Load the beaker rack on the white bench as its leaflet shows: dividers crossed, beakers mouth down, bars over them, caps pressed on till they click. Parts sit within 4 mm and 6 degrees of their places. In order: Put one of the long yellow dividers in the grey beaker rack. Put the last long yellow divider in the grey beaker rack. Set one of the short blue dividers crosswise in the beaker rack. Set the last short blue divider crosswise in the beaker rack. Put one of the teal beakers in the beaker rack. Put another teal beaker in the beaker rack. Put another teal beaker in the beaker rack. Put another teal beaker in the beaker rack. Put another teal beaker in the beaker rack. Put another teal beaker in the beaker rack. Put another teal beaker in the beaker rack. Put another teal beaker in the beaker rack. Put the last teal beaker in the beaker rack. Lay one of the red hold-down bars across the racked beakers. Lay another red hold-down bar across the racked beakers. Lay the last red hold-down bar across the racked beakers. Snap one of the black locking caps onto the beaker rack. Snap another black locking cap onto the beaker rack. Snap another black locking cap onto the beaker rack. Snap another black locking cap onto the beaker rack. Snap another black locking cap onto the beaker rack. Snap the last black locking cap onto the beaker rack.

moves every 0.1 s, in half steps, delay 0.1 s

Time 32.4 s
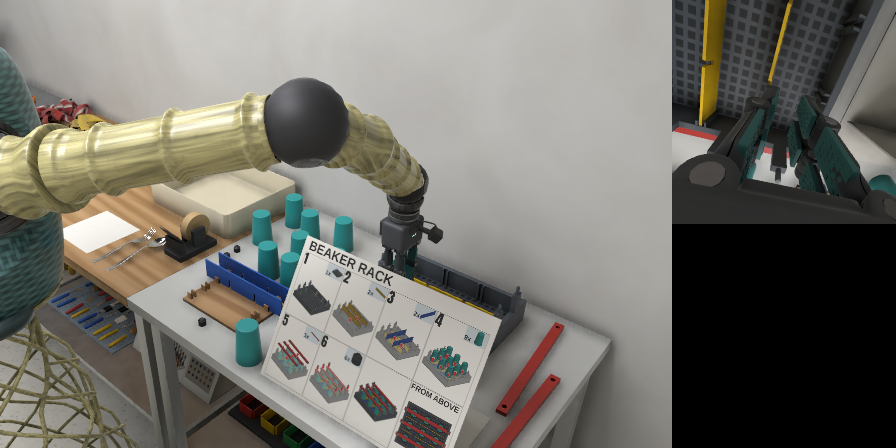C530 R536694536500600499436500423022e493569445

R399468532e487462502
R396470532e489464509
R395472531500502500500e488462514
R393476532e490466521
R395480531e492470525
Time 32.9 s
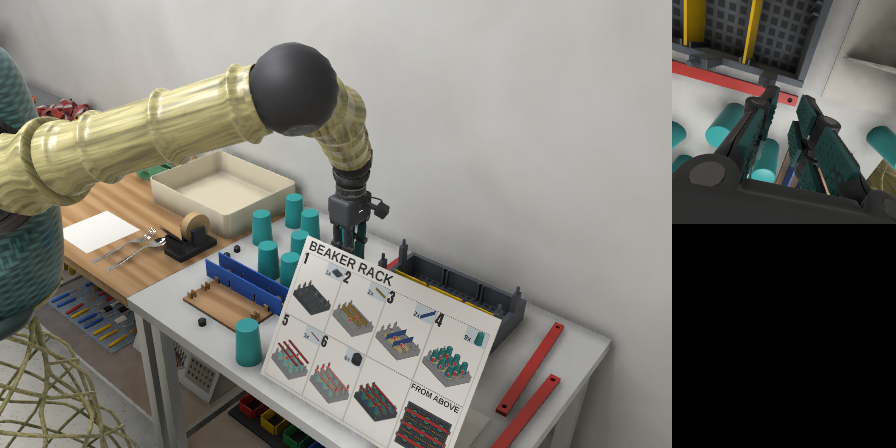C530 R508685545501600499435500424022e490558448

R395484531e493470533
R396484532e492470538
R396488532e493474544
R397494531e494478550
R414502526e495482549
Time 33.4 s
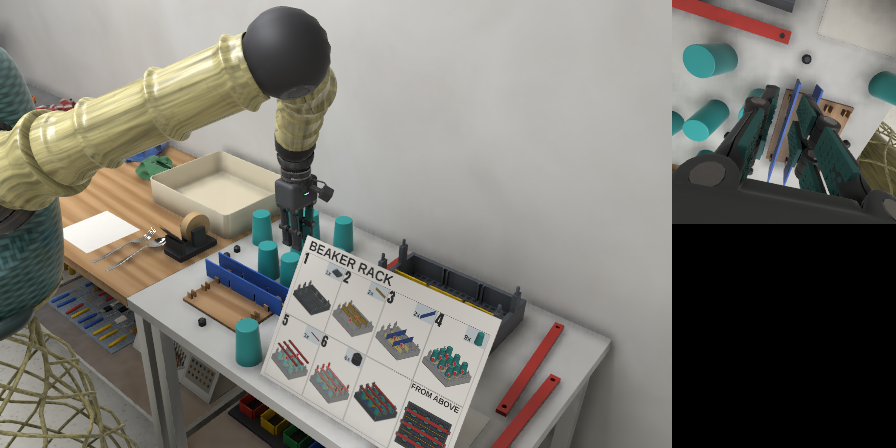C530 R480681553501600499435500424022e488550459

R435508521e499492541
R460512513e502500528
R480514504e504504517
R492510501
hold
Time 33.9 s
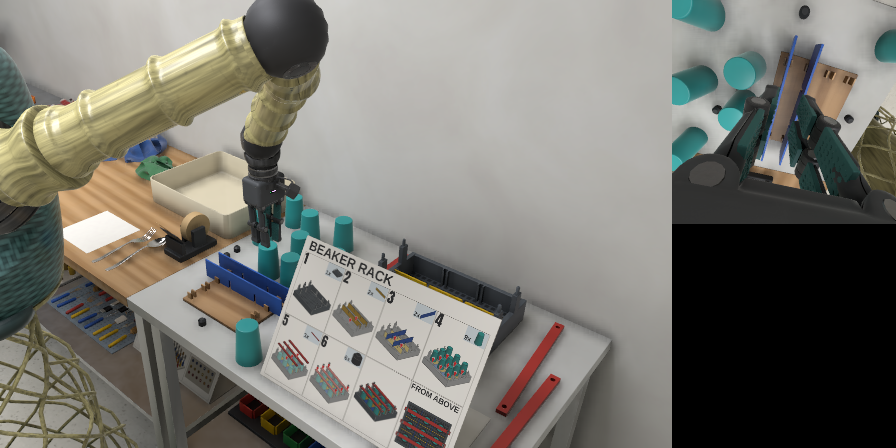C530 R467684556501600499435500424022e488549466

hold
hold
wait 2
R501500498
hold
R500500500
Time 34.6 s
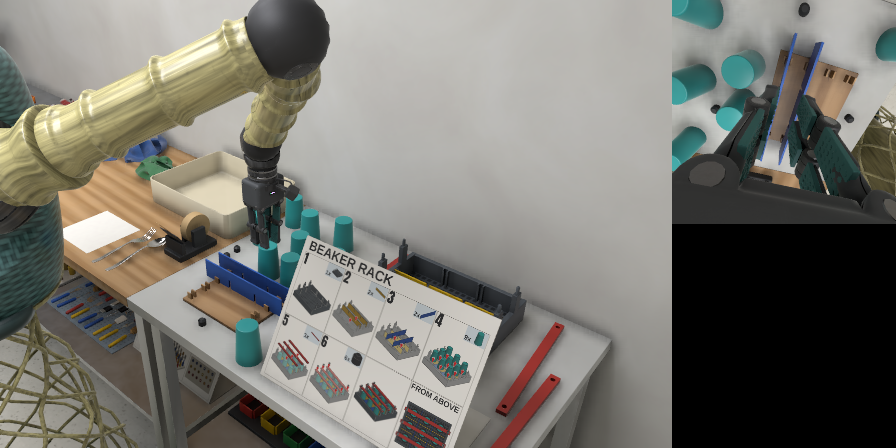C530 R467684556500600500435500424022e488549466

hold
hold
R486512501
R467528501
R452548501500498500500
R445564503e511528557
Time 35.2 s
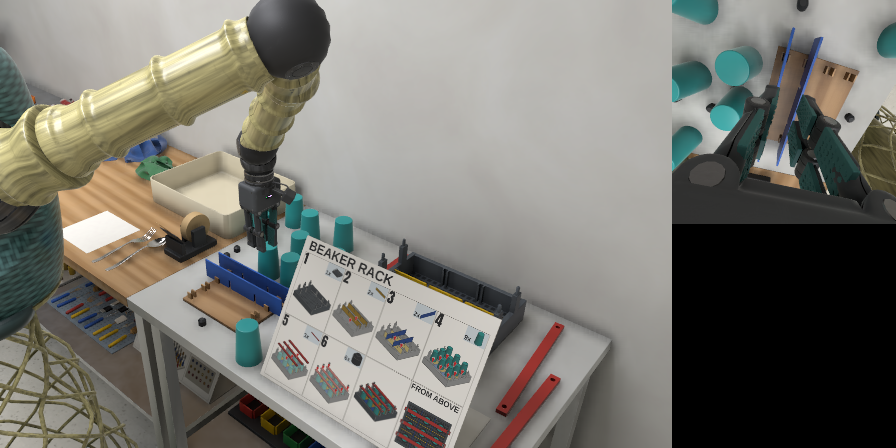C530 R463688556501600500436500424022e488550472

R448576503500498500500e516542561
R459578502e517546560
R474568499
R489554498
R497540500
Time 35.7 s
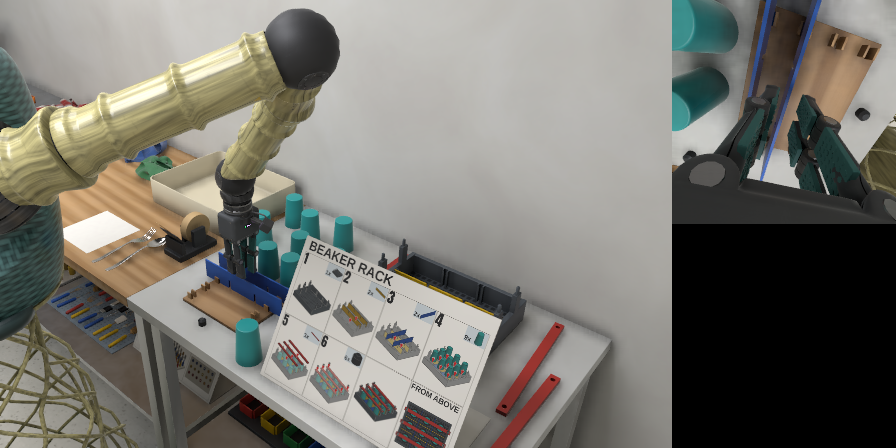C530 R452708556501600499436500423022e492561487

R499530502
R500520500
R498512499e505514497
hold
hold
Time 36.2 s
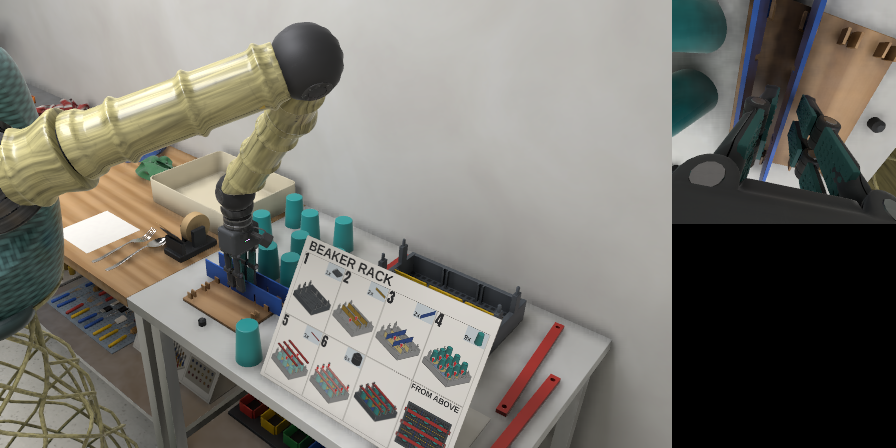C530 R452714556501600499436500423022e493566489

hold
R499500502500500500478
hold
hold
hold
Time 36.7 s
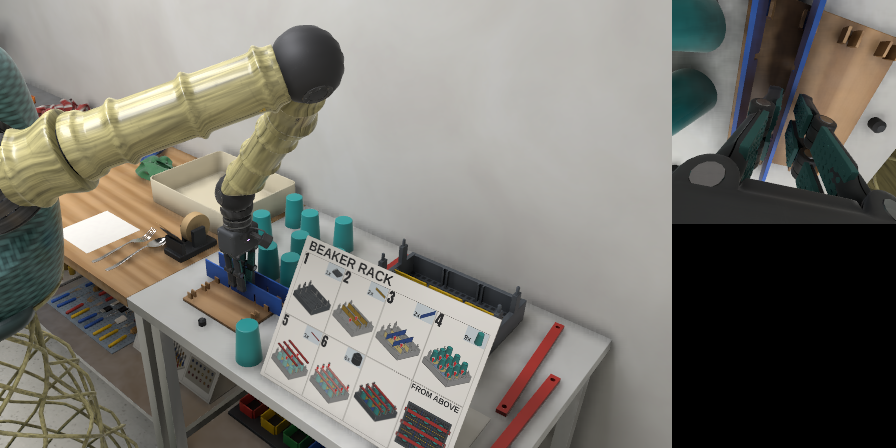C530 R452714556501600500436500423003e493566489

hold
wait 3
R500480500
R500458500
R504442501
R514436499e488460458
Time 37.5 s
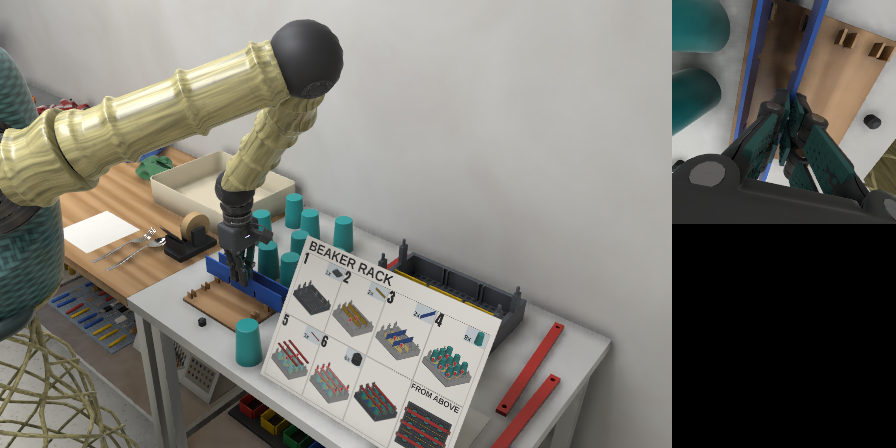C530 R452709556501600500436500423003e491559486

R541438495499504502500
R567446492499510502500
R587454490500514500500e495482429
R594460491500518500500e498494432
R600466491498524499500e498500443
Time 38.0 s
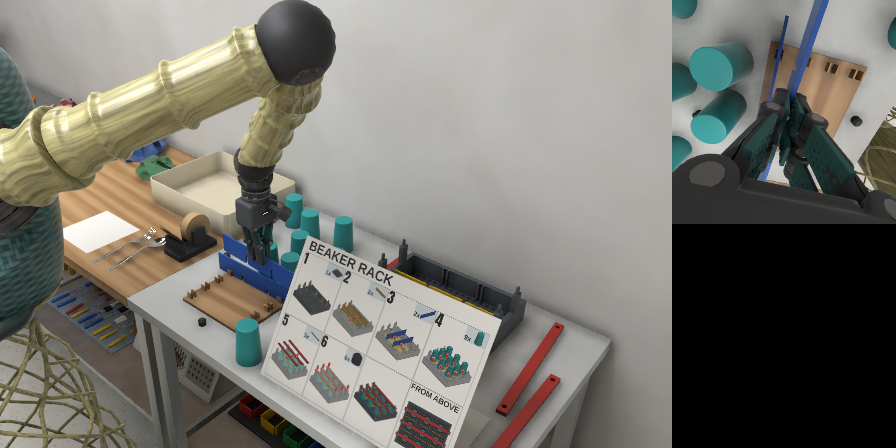C530 R469693555500600500430500428003e490553467

R603472491498526499500e498502453
R603476491500530497500e498504459
R600478491501534498500
R593482490500536500500
R587484490498536499500
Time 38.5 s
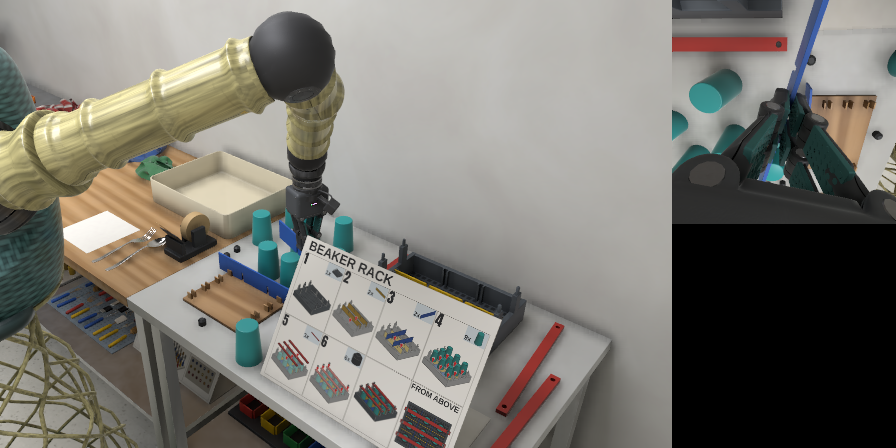C530 R496686552500600500413500451003e490555456

R580486492498536499500e502504491
R576488494500538497500e504508493
R572490493500538497500
R567492492500536500500
R563492494500536500500
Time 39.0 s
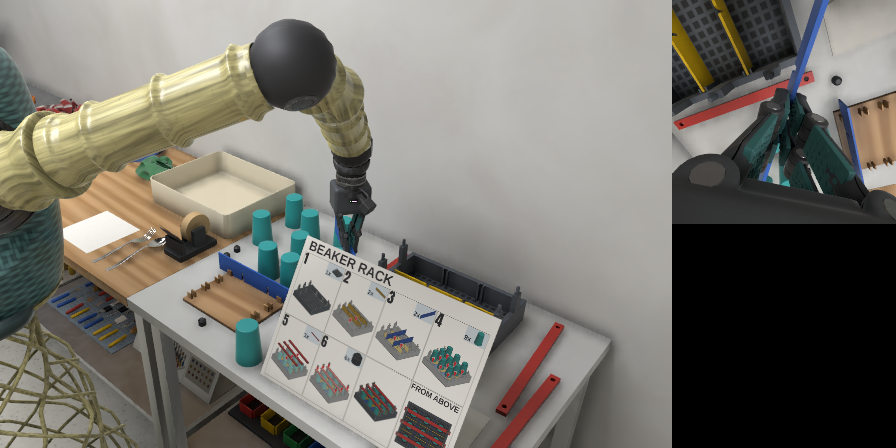C530 R518683550500600499401500484003e490557455

R562492495498536499500
R559492495500536497500
R556494496501536498500e505508507
R555496494500536500500e505512507
R553498493500536500500e505510512
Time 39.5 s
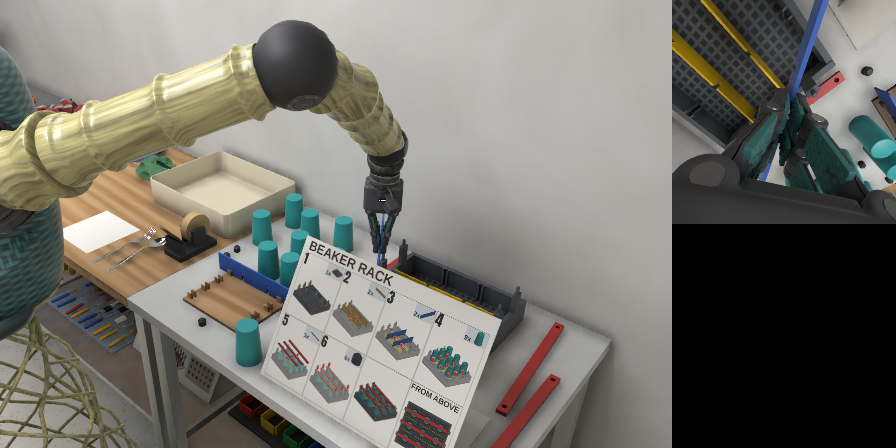C530 R535682548500600499402500519003e491558458

R552500495498536499500e504506514
R548498496498536499500
R545498497500536497500
R544500498501534498500
R537504497500528500500
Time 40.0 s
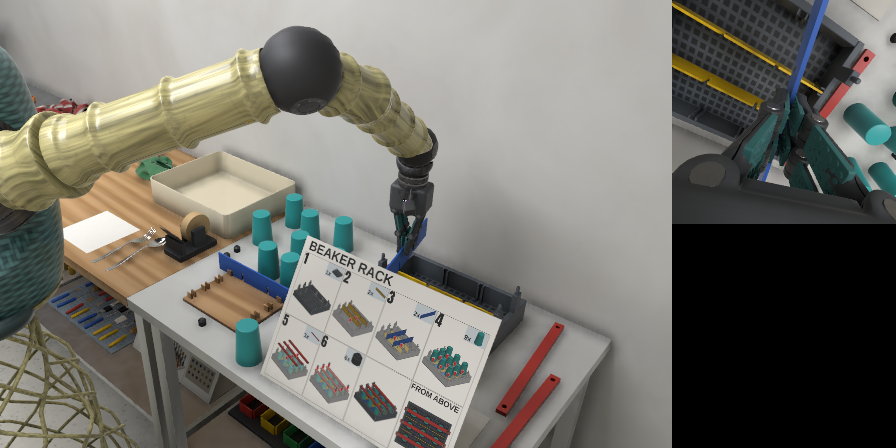C530 R549682547500600499414501551003e492560462

R528508495500522500500
R518508497500514497500
R508506499500508497500
R502502501500504500500
hold
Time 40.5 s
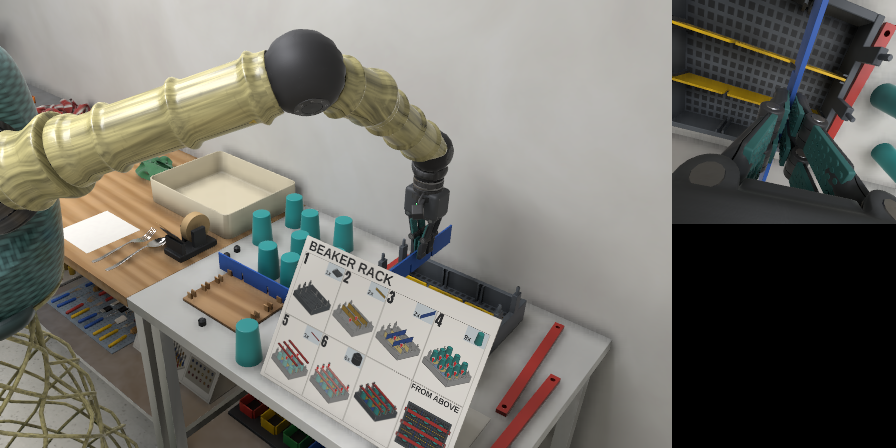C530 R555684546501600499423501564003e493562465

hold
R500516500501500498500e505514497
R499534502503500497500
R499552502505500497500
R500556500505500497500
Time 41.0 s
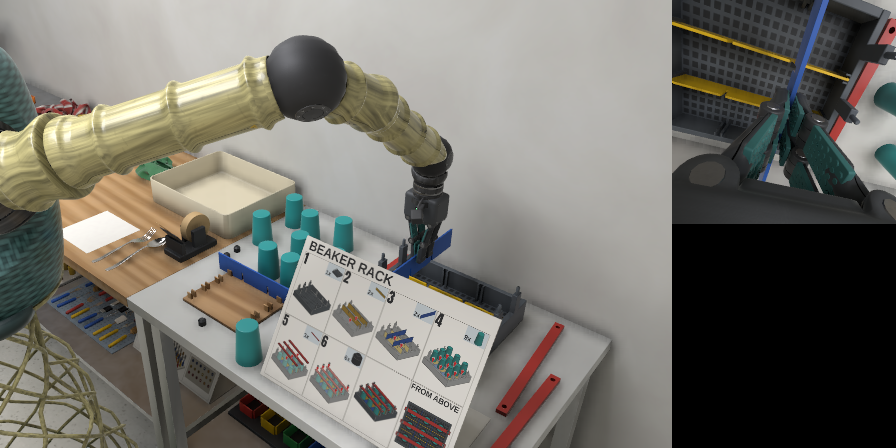C530 R555689546501600500423501564003e495565465

R498552499504500495500
R497544500
R497530500501500498500e507522498
R497520500e505518497
R497512497e501506496
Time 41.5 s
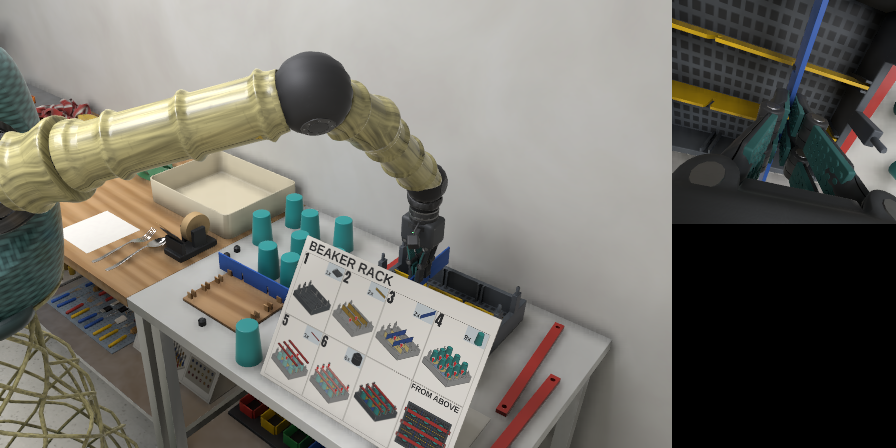C530 R554701546503600503423501564003e496571466

R495510496e501504498
R495514496e502506501
R496520499
R499528502497500503500
R502534501495500506500
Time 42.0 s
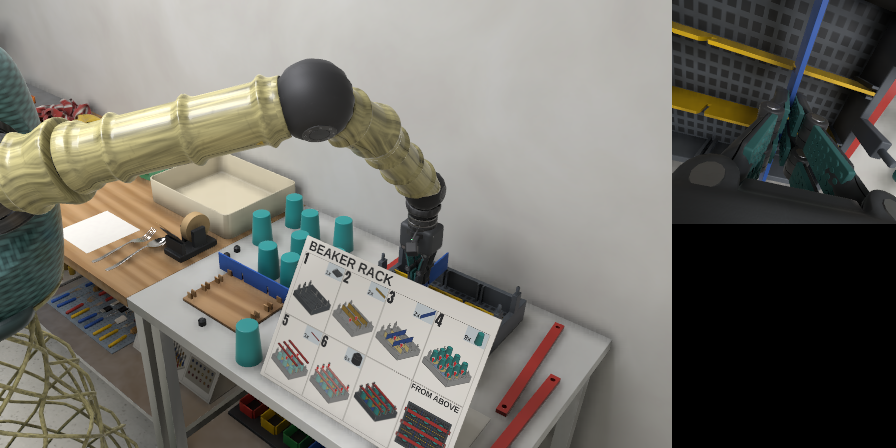C530 R554705546503600503423501563003e497574468

R502536501493500505500
R500534503
R499526502
R499518502
hold
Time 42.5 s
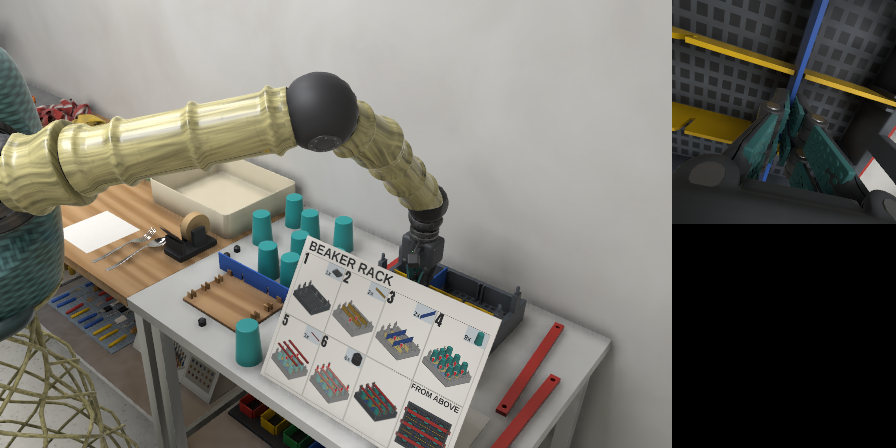C530 R555714546500600499423501564003e499579473

hold
hold
hold
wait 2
R497498500
hold
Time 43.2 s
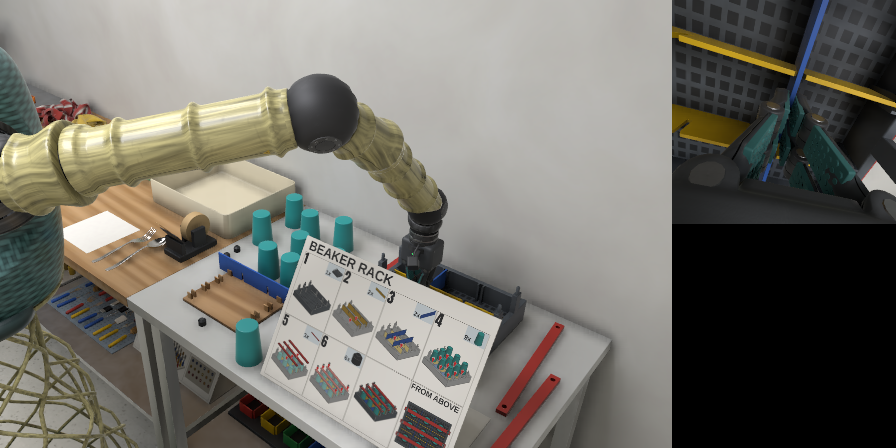C530 R554715546500600499423501563003e499579473

hold
hold
R499500502500500500516
hold
hold
hold
